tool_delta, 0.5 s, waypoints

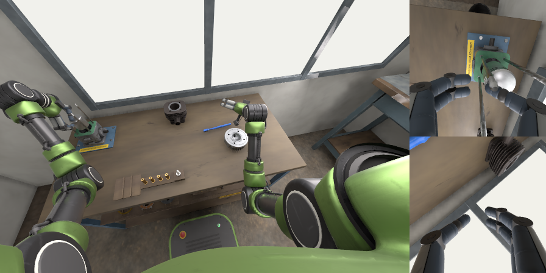R 115 539 592, -62 32 72, -71 -61 -34, 26, tips 0 -22 145, 12 21 147, -12 21 147. L -623 526 437, -1 100 1, -23 -1 97, 22, tips 0 20 129, 12 -19 131, -12 -19 131. Base. Camera 709, 0 82 57, 100 0 0

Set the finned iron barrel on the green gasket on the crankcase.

R513531543495532467571t500462500i500538500m500538500 L499503437500501503571t500537516i500463516m500463516 B500500500
